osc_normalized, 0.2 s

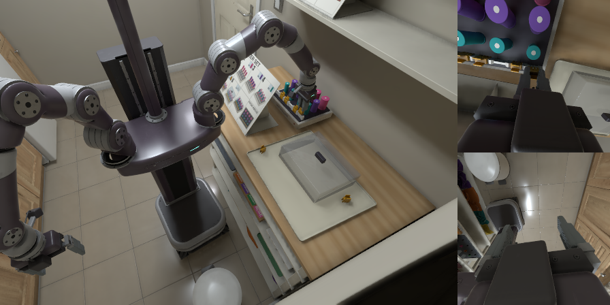R 322 -432 143, 0 0 -100, 0 -100 0, 94. L 160 638 113, 1 16 -99, 100 -9 0, 17. Base. Camera 705 -101 840, -53 31 -79, 51 86 0

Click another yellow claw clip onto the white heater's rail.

[0.000, 0.000, 0.000, 0.000, 0.000, 0.000, -1.00, 0.000, -0.002, -0.080, 0.000, 0.000, 0.000, 0.99, 0.000, 0.000, 0.000]
